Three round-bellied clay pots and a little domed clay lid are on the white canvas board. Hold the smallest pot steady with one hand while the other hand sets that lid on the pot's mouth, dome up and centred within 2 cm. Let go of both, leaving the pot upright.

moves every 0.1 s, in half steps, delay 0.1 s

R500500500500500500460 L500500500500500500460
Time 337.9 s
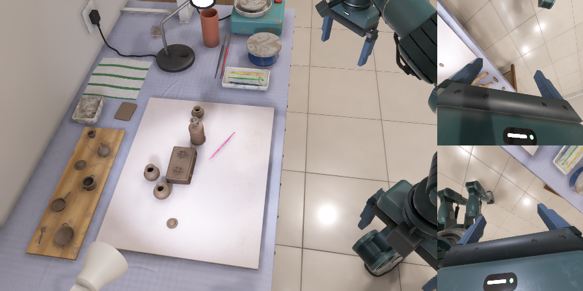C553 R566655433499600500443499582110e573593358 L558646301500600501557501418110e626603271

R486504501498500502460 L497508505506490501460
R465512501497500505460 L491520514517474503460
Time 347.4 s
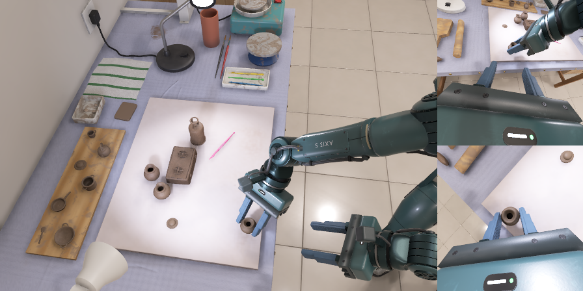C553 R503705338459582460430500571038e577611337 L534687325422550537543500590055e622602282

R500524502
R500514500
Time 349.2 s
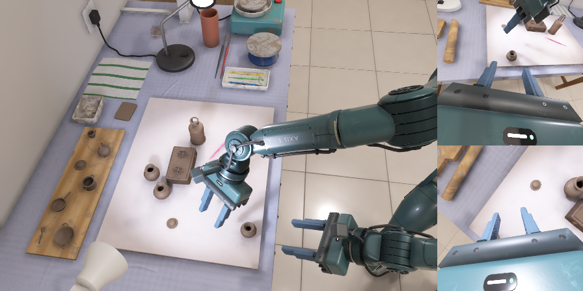C553 R479697343462587467436501577044e565617345 L523693330422550537543500591055e615615282

R411510514507510493500 L450530524e478566521
R423510513505508495500 L461524520
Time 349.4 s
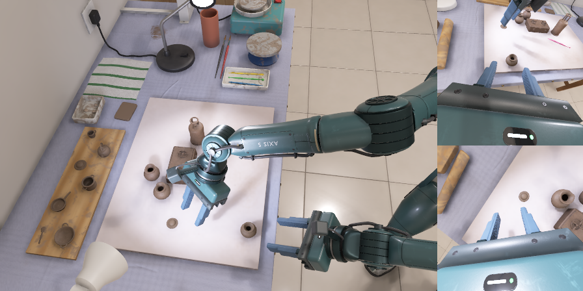C553 R468698344464589471439500579044e558626349 L516697333422550537542500591055e612623284

R445520509504506497500 L478514511
R466528505502504500500 L489506504
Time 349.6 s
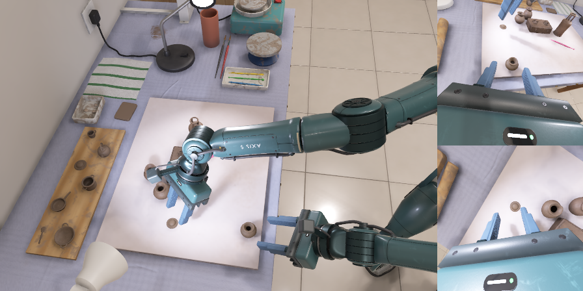C553 R460699346465590475441500581044e552634357 L512700335422550537542500591055e610629286

R486522501
R496510499
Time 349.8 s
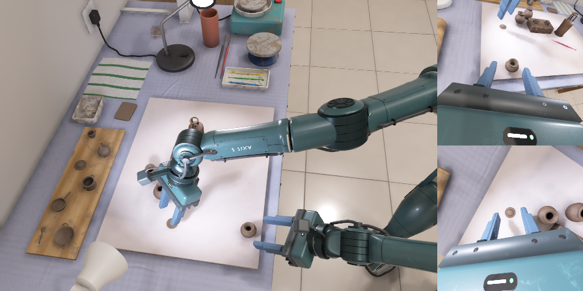C553 R456702347466591476443500582044e549640362 L511701336422550537542500591055e610631287

R500504498
L500500500
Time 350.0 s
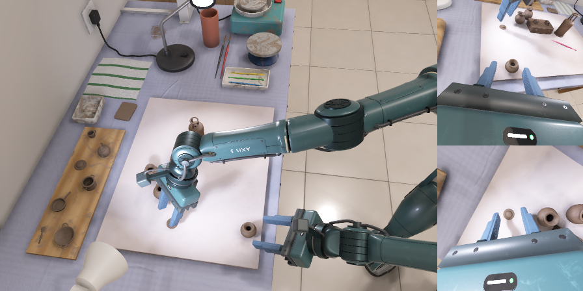C553 R455703347465591476443500582044e549641363 L511701336422550537542500591055e610631287

hold
R500500498
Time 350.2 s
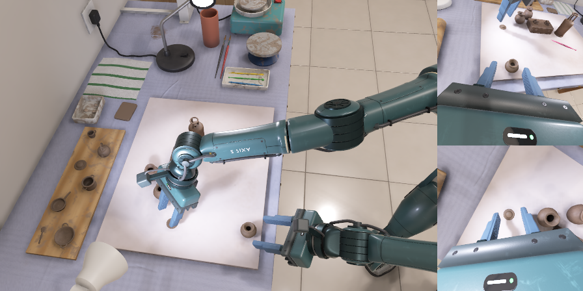C553 R455704347465591476443500582044e549641363 L511701336422550537542500591055e610631287

hold
hold
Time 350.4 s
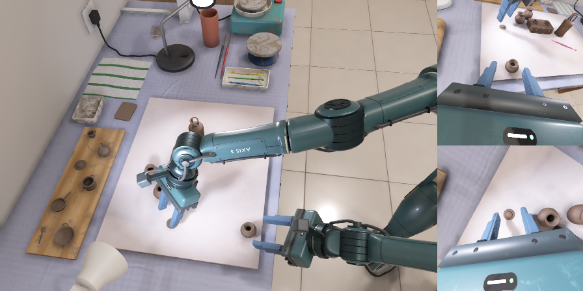C553 R455704347465591476443500582044e549641363 L511701336422550537542500591055e610631287

R500506498 L493512507e497524496
R498512492 L487522515e495548495
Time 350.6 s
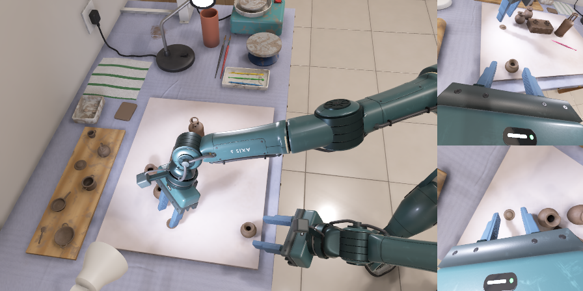C553 R455704347465591476443500582044e548642363 L511701336422550537542500591055e610631287

R498516490 L485526517e496552499
R499514494 L487522515e498548500
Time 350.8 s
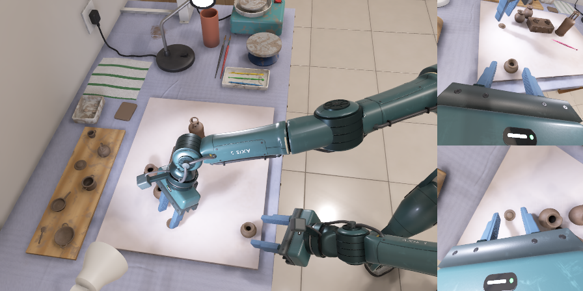C553 R455705346465591476443500582044e548643363 L509703337422550536542500591055e609636287

R502512498e498508502 L486518513500502502500e498550500
R500514498 L484518511e500556502
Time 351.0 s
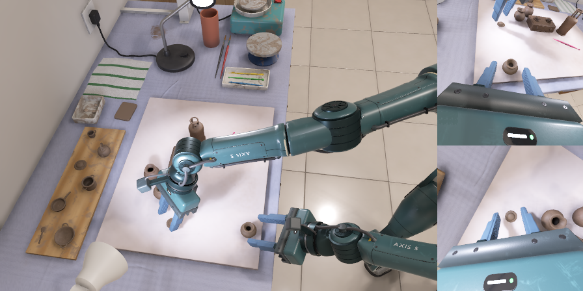C553 R455706345465591476443500582044e548644364 L508706339422550536542500591055e609641287

R500514498 L482514514500500502500e505560503
R500516498 L482514514498500502500e505574507
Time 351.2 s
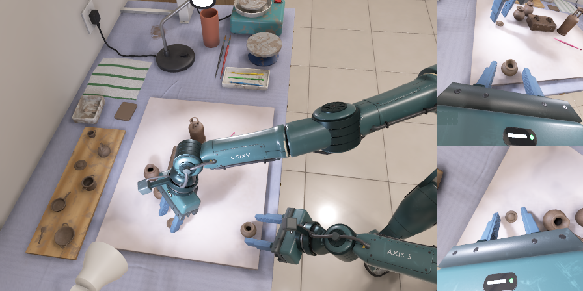C553 R455708345465591476443500582044e548645364 L506708340422550537542499591055e609647288

R500518498 L485518507e510572508
R500512500 L491514498e507546505
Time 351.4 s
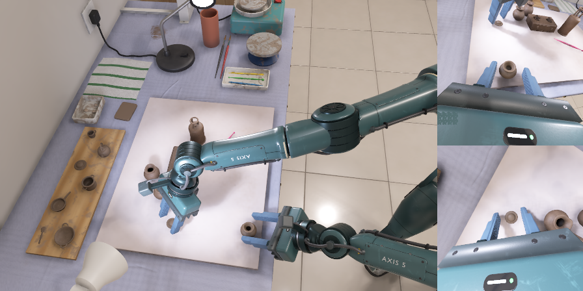C553 R455709345465591476443500582044e548646365 L505709342421550537542499591055e609655288

R500504500 L496506499e503520505
L498500500500500500500e499506504
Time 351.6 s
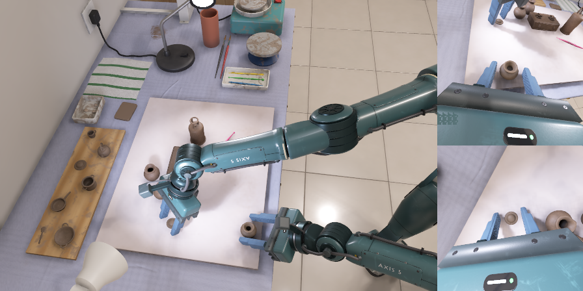C553 R455711345465591476443500582044e548647365 L503711342422550537542500591055e610660289

hold
hold
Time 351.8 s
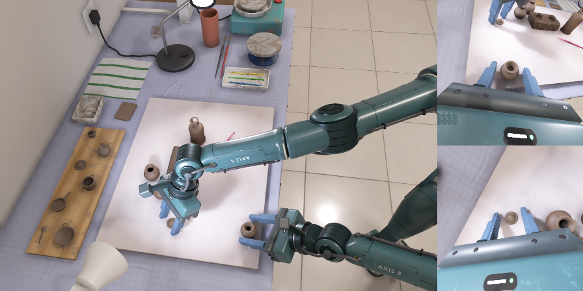C553 R455711345465590476443500582044e548647365 L503711342422550537542500591055e611661289

R500502502
R503502504500500500497 L500500500498500500497
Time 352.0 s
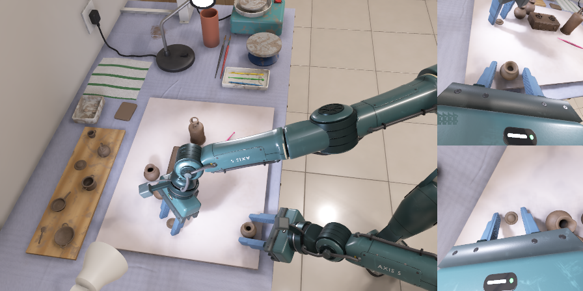C553 R455711345465590476443500582044e548647365 L503711342422550537542499591055e611661289

hold
L500500500500500500497
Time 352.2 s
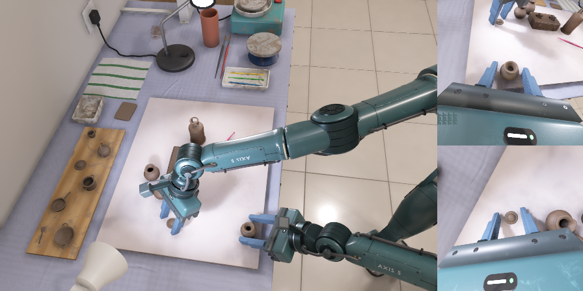C553 R455711345465590475443500582043e548647365 L503711342422550537542500591052e610661289

R500502502502500500497
L500500500500500500497
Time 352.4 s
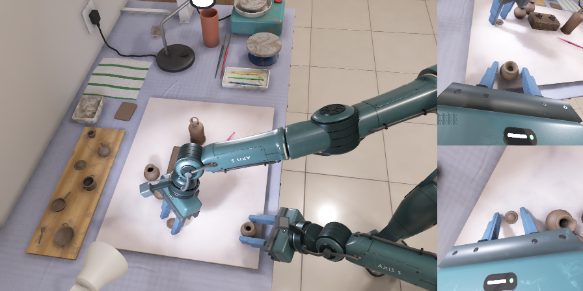C553 R455711345465590475443500582041e548647364 L503711342422550536542500591049e610661289

R498502502500500500497
L500500500500500500497
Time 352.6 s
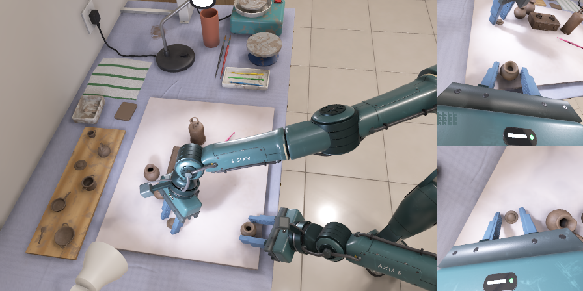C553 R456711345465591476443500582038e548647364 L503711342422550536542500591046e610661289

R498502502500500500497
L500500500500500500497
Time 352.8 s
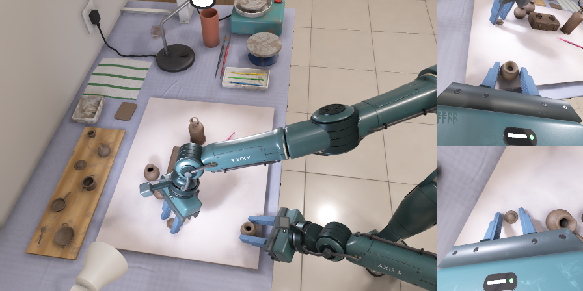C553 R456711345465590475443500582033e548647365 L503711342422550536542500591043e611661289

R498502502502500500497
L498500500500500500497
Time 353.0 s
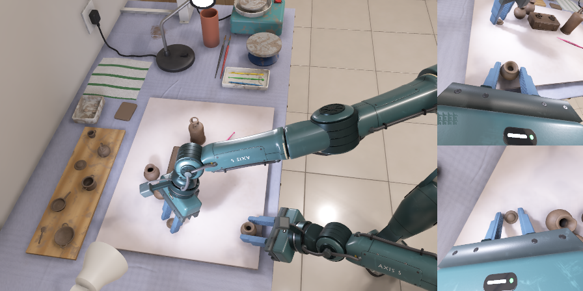C553 R456711345465591475443500582030e548647365 L503711342422550537542500591040e611661289

R498502500500500500497 L498502500
hold
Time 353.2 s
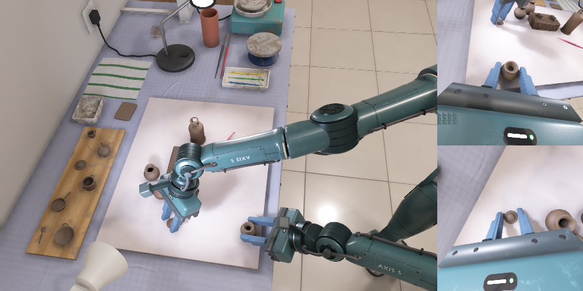C553 R455711345466591476443500582028e548647365 L503711342421550536542500591038e610661289

hold
R502498498
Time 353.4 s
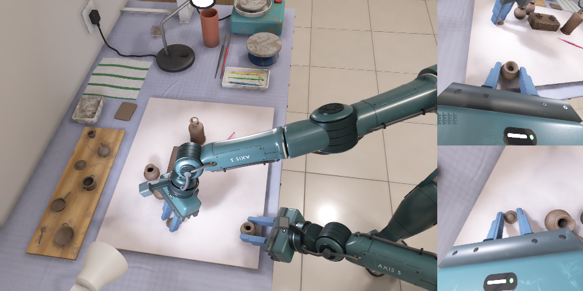C553 R455711345465591476443500582028e548647365 L503711342421550536542500591038e610661289

R502480498
R504460497500498500500
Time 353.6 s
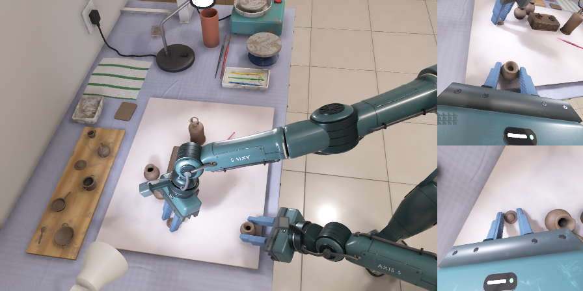C553 R456711345466591476443500582028e548647365 L503711342421550537542500591038e610661289

R522448500500488500500
R543448500500476500500
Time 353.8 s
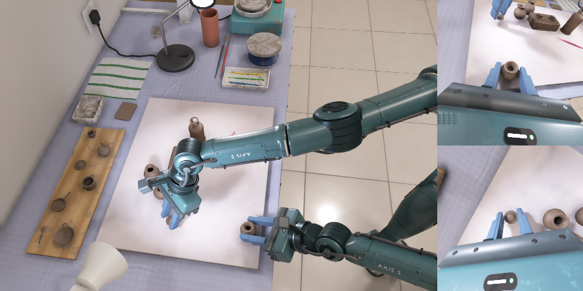C553 R456706345466591475441500581028e548644363 L503711342421550537542500591038e610661289

R563464498500466500500
R575484499500462500500
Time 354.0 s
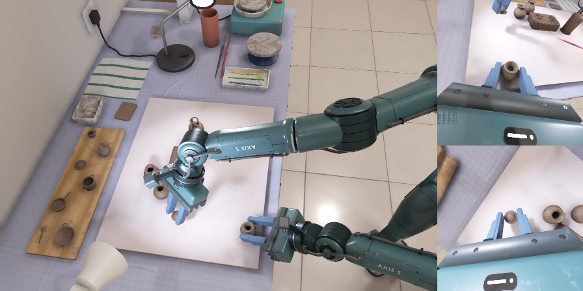C553 R460701345468591473436500577028e551636358 L503711342421550537542500591038e610661289

R580494500500462498500
R580496500500462498500
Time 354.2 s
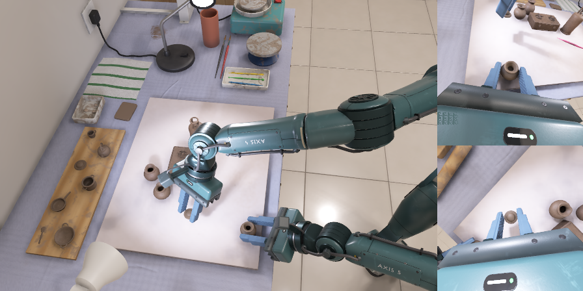C553 R470699345472590467423500564028e555628353 L503711342421550537542500591038e610661289

R580496500500460498500
R579496498500460498500
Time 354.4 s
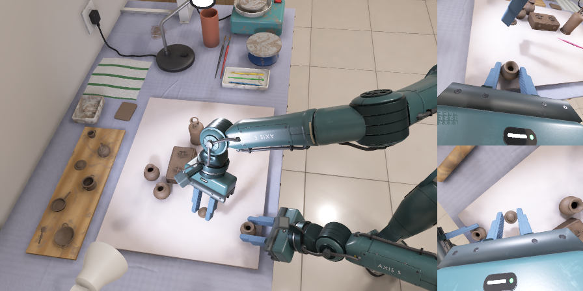C553 R477699345476591465417500556028e559623350 L503711342421550537542500591038e610661289

R580496500500460498500
R580498500500462500500
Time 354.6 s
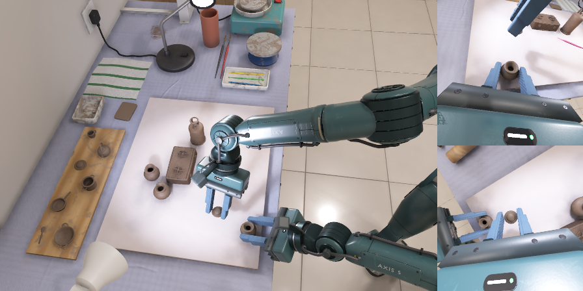C553 R488698345483590461408500539028e562618348 L503711342421550537542500591038e610661289

R576496493500468500500
R567496480500474498500
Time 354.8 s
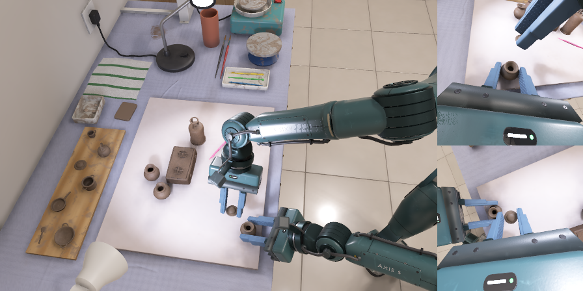C553 R496698345488590459404499527028e565615347 L503711342421550537542500591038e610661289

R540498467
R515500460
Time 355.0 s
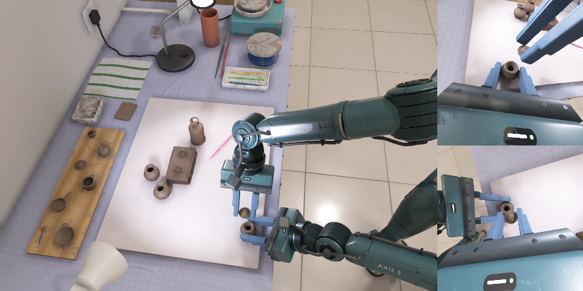C553 R503697342492590458402500518028e568612344 L503711342421550537542500591038e610661289

R502502471502498500500
R499502486
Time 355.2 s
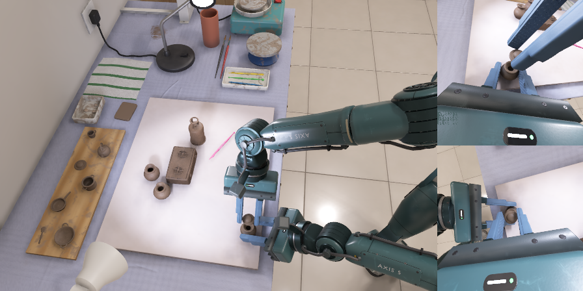C553 R504697338492591458402500518028e571612342 L503711342421550537542500591038e610661289

hold
R498500498
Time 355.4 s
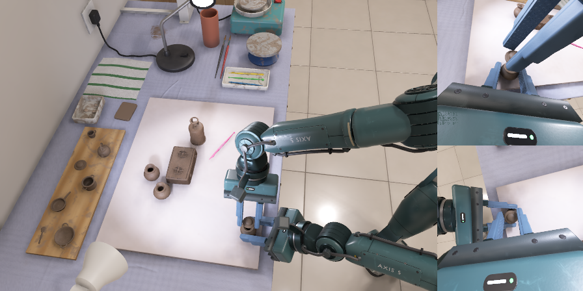C553 R504697337492591459402500517028e571612341 L503711342421550537542500591038e610661289

hold
hold
hold
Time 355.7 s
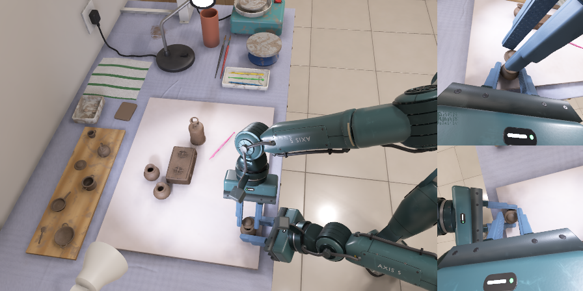C553 R503697337492591459402500517028e571612341 L503711342421550537542500591038e611661289

R500510502
R500520502
R500522502
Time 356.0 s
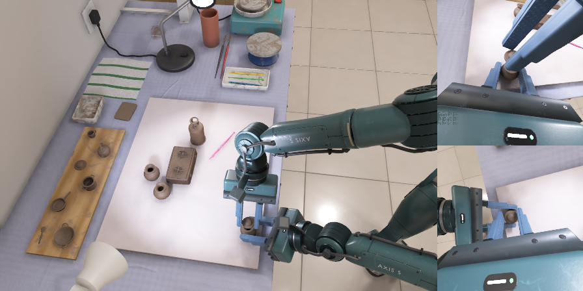C553 R503698337492591459402500517028e571613341 L503711342421550537542500591038e610661289

R500520502
R500516502
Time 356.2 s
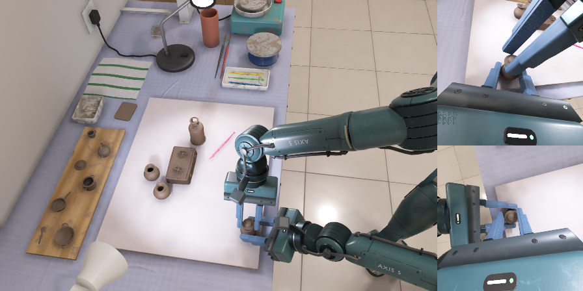C553 R504701337493591459402500517028e570614341 L503711342421550537542500591038e611661289

R500514500
hold
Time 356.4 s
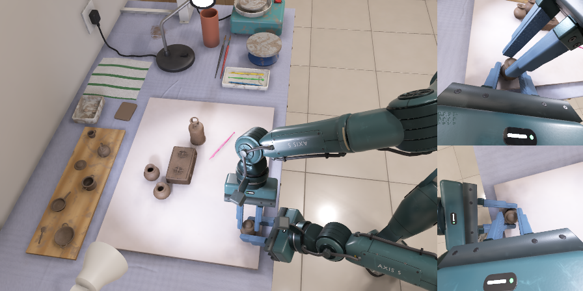C553 R504702338493591459402500517028e570615341 L503711342421550537542500591038e611661289

R498504500500500500509
hold
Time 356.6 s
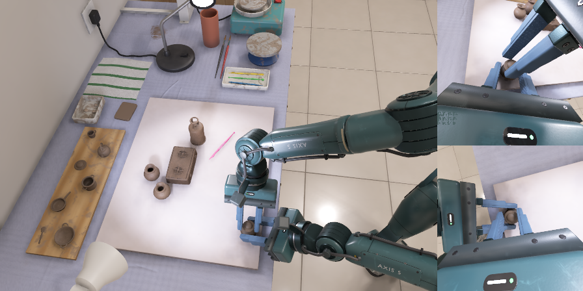C553 R504703337493591459402500517028e569615341 L503711342421550537542500591038e611661289

R500502500
hold
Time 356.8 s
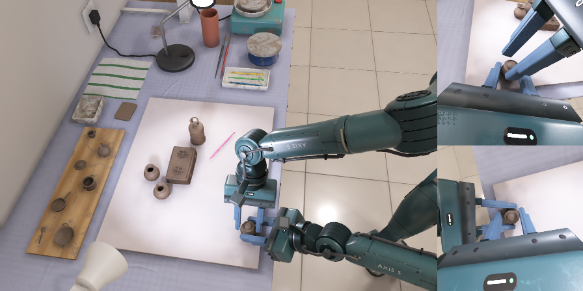C553 R503703338492591459402500517037e569615341 L503711342421550537542500591038e611661289

hold
hold
L500500500500500500516
